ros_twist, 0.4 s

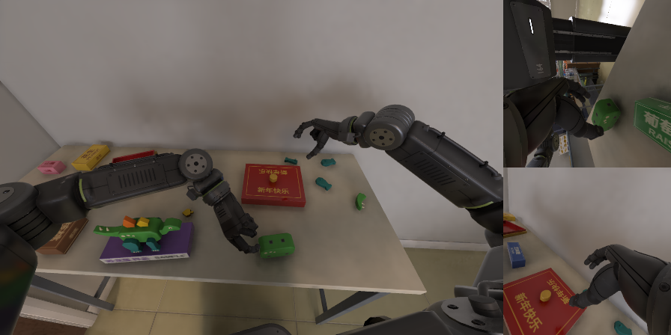R 511 -253 179, 22 42 -88, 95 11 29, 62, tips 13 2 105, 20 76 105, 5 76 105, -8 33 56, -18 33 50. L 334 -63 82, -5 -67 -74, 100 -9 1, 56, tips 13 -6 105, 20 -74 106, 5 -74 105, -8 -34 55, -18 -33 50. Base. Camera 133 -19 498, 70 -15 -70, -21 -98 0

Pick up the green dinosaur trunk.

right_twist: {linear: {x: 0.000, y: 0.000, z: 0.000}, angular: {x: 0.00, y: 0.00, z: 0.00}}
right_gripper: {position: 0.062}
right_thumb: {thumb_x: 0.000, thumb_y: 0.000, thumb_z: 0.000}
right_index: {index_x: 0.000, index_y: 0.000, index_z: 0.000}
right_middle: {middle_x: 0.000, middle_y: 0.000, middle_z: 0.000}
right_ring: {ring_x: 0.000, ring_y: 0.000, ring_z: 0.000}
right_little: {little_x: 0.000, little_y: 0.000, little_z: 0.000}
left_twist: {linear: {x: -0.003, y: 0.001, z: -0.002}, angular: {x: 0.00, y: 0.00, z: 0.00}}
left_gripper: {position: 0.056}
left_thumb: {thumb_x: 0.000, thumb_y: 0.000, thumb_z: 0.000}
left_index: {index_x: 0.000, index_y: 0.000, index_z: 0.000}
left_middle: {middle_x: 0.000, middle_y: 0.000, middle_z: 0.000}
left_ring: {ring_x: 0.000, ring_y: 0.000, ring_z: 0.000}
left_little: {little_x: 0.000, little_y: 0.000, little_z: 0.000}
cmd_vel: {linear: {x: 0.000, y: 0.000}, angular: {z: 0.000}}
